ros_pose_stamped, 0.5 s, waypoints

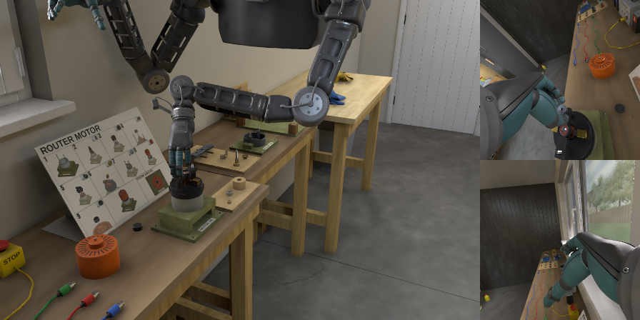R 475 -318 1425, 56 55 -62, 83 -40 39, 96, tips 15 -12 123, 21 106 124, 4 106 125, -13 107 122. L 418 -85 1028, 0 -1 -100, -86 -51 0, 25, tips 15 -27 124, 23 -67 126, 6 -67 125, -10 -40 66. Base. Camera 1327 596 1548, -81 -43 -40, -47 88 -1
right_pose: {position: {x: 0.4750, y: -0.3179, z: 1.4253}, orientation: {x: -0.715, y: -0.545, z: -0.433, w: 0.055}}
right_gripper: {position: 0.0960}
right_thumb: {thumb_x: 0.0150, thumb_y: -0.0120, thumb_z: 0.1231}
right_index: {index_x: 0.0211, index_y: 0.1057, index_z: 0.1242}
right_middle: {middle_x: 0.0040, middle_y: 0.1063, middle_z: 0.1253}
right_ring: {ring_x: -0.0125, ring_y: 0.1067, ring_z: 0.1216}
left_pose: {position: {x: 0.4180, y: -0.0853, z: 1.0281}, orientation: {x: 0.868, y: -0.496, z: 0.005, w: 0.004}}
left_gripper: {position: 0.0253}
left_thumb: {thumb_x: 0.0150, thumb_y: -0.0267, thumb_z: 0.1241}
left_index: {index_x: 0.0234, index_y: -0.0669, index_z: 0.1256}
left_middle: {middle_x: 0.0064, middle_y: -0.0671, middle_z: 0.1251}
left_ring: {ring_x: -0.0097, ring_y: -0.0401, ring_z: 0.0659}
base: {forward: 0.0000, left: 0.0000, turn_left: 0.000}

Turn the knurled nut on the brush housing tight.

right_pose: {position: {x: 0.4750, y: -0.3179, z: 1.4254}, orientation: {x: -0.715, y: -0.545, z: -0.434, w: 0.055}}
right_thumb: {thumb_x: 0.0149, thumb_y: -0.0120, thumb_z: 0.1231}
left_pose: {position: {x: 0.4178, y: -0.0855, z: 1.0251}, orientation: {x: 0.867, y: -0.498, z: 0.004, w: 0.003}}
left_gripper: {position: 0.0138}
left_thumb: {thumb_x: 0.0150, thumb_y: -0.0296, thumb_z: 0.1242}
left_index: {index_x: 0.0234, index_y: -0.0575, index_z: 0.1257}
left_middle: {middle_x: 0.0064, middle_y: -0.0595, middle_z: 0.1252}
left_ring: {ring_x: -0.0098, ring_y: -0.0406, ring_z: 0.0658}
